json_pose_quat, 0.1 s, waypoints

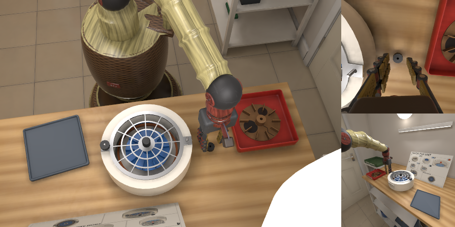R 505 469 58, 0 0 -100, -52 85 0, 40. Camera 942 459 1025, -45 -12 -88, -25 97 0
{"arm": {"position": [0.505, 0.469, 0.058], "rotation": [0.001, -0.270, 0.963, 0.000], "gripper": 0.040}}

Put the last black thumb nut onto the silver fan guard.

{"arm": {"position": [0.505, 0.469, 0.054]}}
